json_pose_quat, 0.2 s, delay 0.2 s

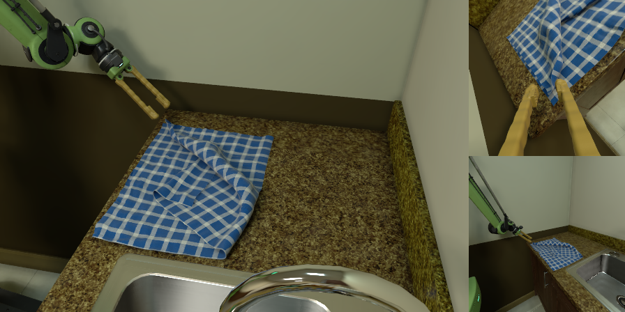R 527 437 975, 71 0 -71, -35 -87 -35, 29. Camera 1025 -463 1555, -24 77 -59, 95 30 0
{"arm": {"position": [0.527, 0.437, 0.975], "rotation": [0.100, -0.893, 0.238, -0.370], "gripper": 0.029}}

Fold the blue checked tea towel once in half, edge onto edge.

{"arm": {"position": [0.526, 0.436, 0.979], "gripper": 0.032}}
